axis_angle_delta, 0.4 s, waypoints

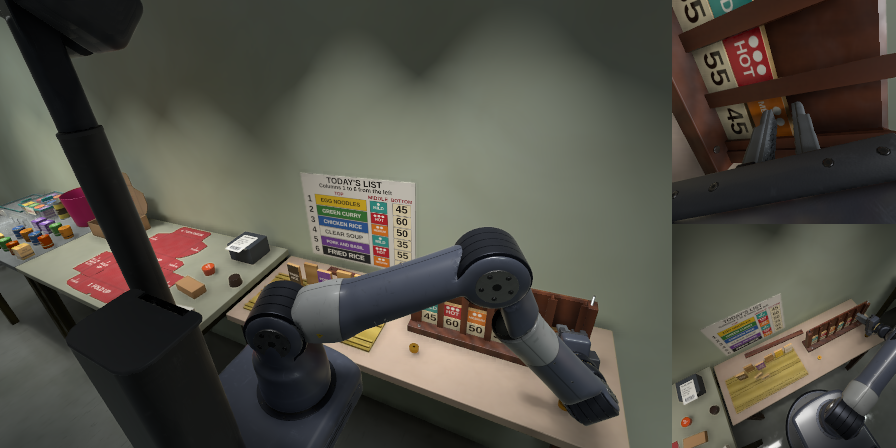R 455 -471 103, 95 14 -27, 26 5 96, 19. Base. Camera -293 -367 764, 75 48 -46, 49 -87 -11

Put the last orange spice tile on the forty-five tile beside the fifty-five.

position: -0.6 0.2 -0.1; rotation: -0.55 -0.09 0.83 0.5
base: 0.0 0.0 0.0
